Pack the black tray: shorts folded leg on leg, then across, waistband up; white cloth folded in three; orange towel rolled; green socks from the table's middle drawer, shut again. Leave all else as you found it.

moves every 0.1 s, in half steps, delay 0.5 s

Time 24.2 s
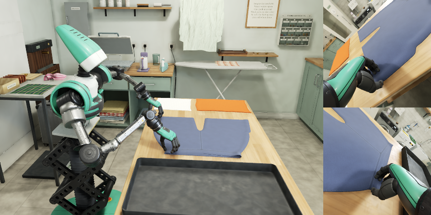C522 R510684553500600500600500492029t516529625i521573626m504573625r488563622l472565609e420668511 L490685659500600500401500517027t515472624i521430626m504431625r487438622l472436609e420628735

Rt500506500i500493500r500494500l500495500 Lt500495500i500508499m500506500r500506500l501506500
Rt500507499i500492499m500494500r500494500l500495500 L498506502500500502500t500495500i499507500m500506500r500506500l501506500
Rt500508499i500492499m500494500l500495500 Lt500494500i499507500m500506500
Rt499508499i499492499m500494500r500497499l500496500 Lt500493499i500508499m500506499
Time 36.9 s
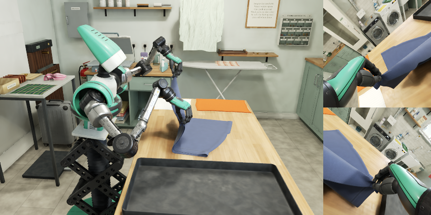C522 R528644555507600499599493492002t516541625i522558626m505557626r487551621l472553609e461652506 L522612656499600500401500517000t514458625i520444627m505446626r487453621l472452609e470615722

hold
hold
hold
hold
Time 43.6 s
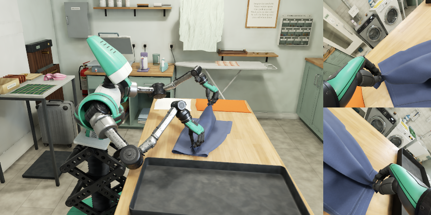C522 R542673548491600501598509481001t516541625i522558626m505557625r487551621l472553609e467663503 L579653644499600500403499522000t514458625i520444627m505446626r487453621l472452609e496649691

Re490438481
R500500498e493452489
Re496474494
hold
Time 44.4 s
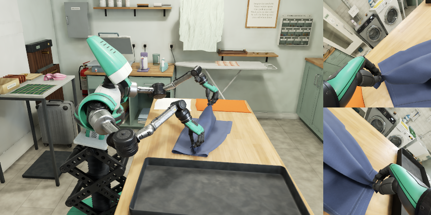C522 R542673548491600501598509481001t516541625i522558626m505557625r487551621l472553609e463640493 L579653644499600500403499522000t514458625i520444627m505446626r487453621l472452609e496649691

R492492501 L488486503
R486482503500500498500 L476474506
R478472506 L463460509500498500500
R470468506 L455452510
R468466507500500498500 L449448512500498500500
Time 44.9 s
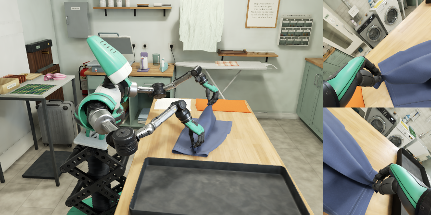C522 R542673548491600502598509481001t516541625i522558626m505557625r487551621l472553609e463640493 L579654644499600500403499522000t514458625i520444627m505446626r487453621l472452609e496649691

R466468507 L449452512500498500500
R466468507500498498500 L447456512500498500500
R464470507 L447458512500498500500
R463472509 L445460512e488482527
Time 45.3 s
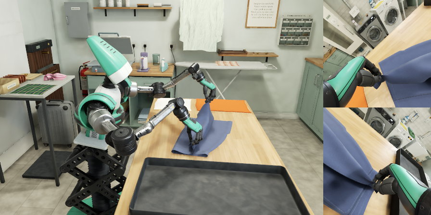C522 R538669549492600501598508481001t516541625i522558626m505557625r487551621l472553609e462639492 L573647646499600500402499522000t514458625i520444627m505446626r487453621l472452609e496648694

R463472509500498498500 L443462513e483470537
R463474509 L441466513500498500500e476462546
R460476507 L441470513e472460548
R459478509500498500500 L441472513e468458549
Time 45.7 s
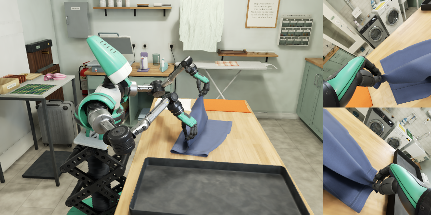C522 R532662550494600501598506482001t516541625i522558626m505557625r487551621l472553609e459637490 L562638648500600500402500520000t514458625i520444627m505446626r487453621l472452609e494646698

R459480509 L441476515e465460545
R459478509500498500500 L439476515500498502500e461458543
R457478509 L437478513e463466539
R453482510500498502500 L435478513e461470537
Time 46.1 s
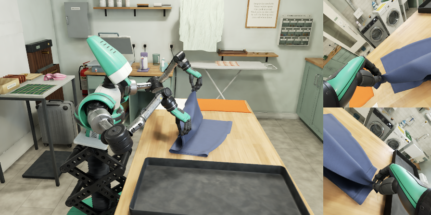C522 R524657552495600501598505482001t516541625i522558626m505557625r487551621l472553609e457635489 L550631651501600500402501519000t514458625i520444627m505446626r487453621l472452609e489640706

R452484508500498502500 L433482513e462478533
R453482510500496500500 L433482515
R453488510 L435488515
R461488509 L447490512500498500500
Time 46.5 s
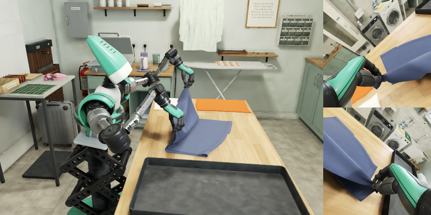C522 R515653554496600501599504484001t516541625i522558626m505557625r487551621l472553609e454633487 L538627653501600500402501518000t514458625i520444627m505446626r487453621l472452609e482632715

R472492506 L460494507e477492516
R486496503 L480496504e483490511
hold
hold
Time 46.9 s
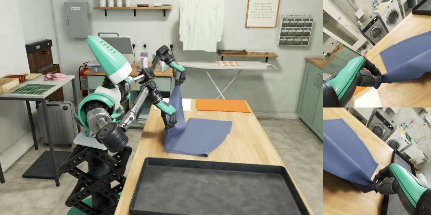C522 R506650556496600501599504485001t516541625i522558626m505557625r487551621l472553609e452632486 L524624656501600500402501518000t514458625i520444627m505446626r487453621l472452609e474629721

hold
hold
R498498500 L498498500
hold
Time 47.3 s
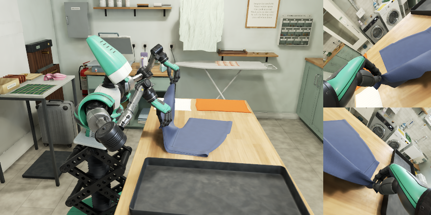C522 R502649557495600501599505485001t516541625i522558626m505557625r487551621l472553609e451631486 L519623657501600500401501517000t514458625i520444627m505446626r487453621l472452609e471627724

R498496498 L498496500
R498496498
L498498500
hold
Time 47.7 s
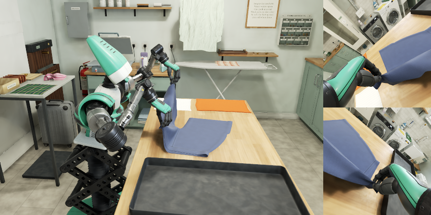C522 R502649557495600501599505485001t516541625i522558626m505557625r487551621l472553609e451631486 L519623657500600500401500517000t514458625i520444627m505446626r487453621l472452609e471627724

hold
hold
hold
hold
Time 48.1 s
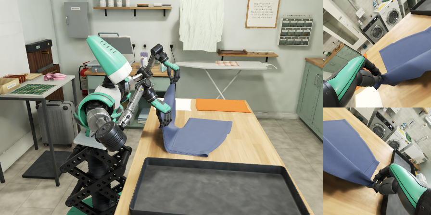C522 R502649557495600501599505485001t516541625i522558626m505557625r487551621l472553609e451631486 L519623657500600500401500517000t514458625i520444627m505446626r487453621l472452609e471627724

hold
R500500500 L502498498
R510506499500500502500 L514502497
R522512496500502506500 L530504494500502500500
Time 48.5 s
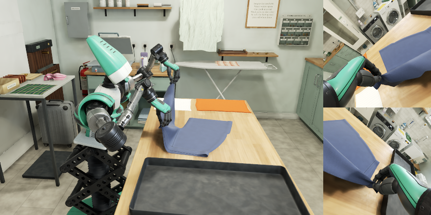C522 R502649557495600501599505485001t516541625i522558626m505557625r487551621l472553609e451631486 L519623657500600500401500517000t514458625i520444627m505446626r487453621l472452609e471627724

R534518493501502508500 L549510490
R541522491501504510500 L561514487
R543526491501504510500 L563518487500502500500
R539524491503504510500 L559520487500502500500
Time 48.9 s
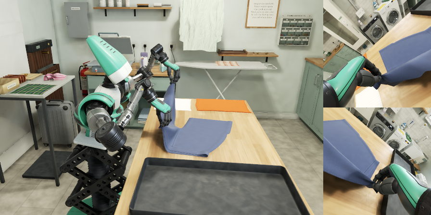C522 R502649557495600501599505485001t516541625i522558626m505557625r487551621l472553609e451631486 L520623657501600500401500517000t514458625i520444627m505446626r487453621l472452609e472627723

R535522491503502508500e510504505 L555526490500502502500
R534522493501502508500e510502503 L553532490
R532522493501502508500 L551538488500500504500
R530522494501502508500 L551540488
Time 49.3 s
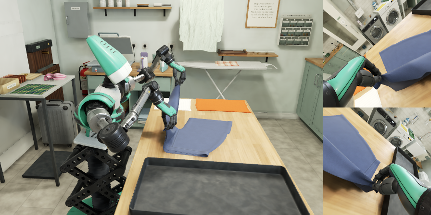C522 R509653555489599502598512484001t516541625i522558626m505557625r487551621l472553609e454632487 L530625655500600500402500518000t514458625i520444627m505446626r487453621l472452609e476628720

R529522492502502506500 L549546488500500504500
R529522492502502506500 L547548488
R528522494503502508500 L547548490502502502500
R526522494501502508500 L547550490502502504500
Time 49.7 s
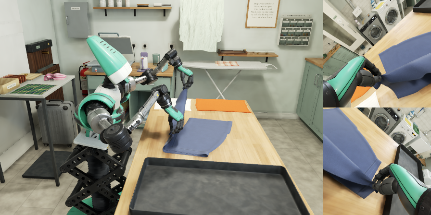C522 R517658554481598503597519482001t516541625i522558626m505557625r487551621l472553609e458634489 L542632652497600500402497519000t514458625i520444627m505446626r487453621l472452609e481631716

R528520494501502508500 L547550490e515510483
R529520492501502508500 L547548488500500504500
R530520494501502508500 L549544488
R530520494502502506500 L551544488500502504500
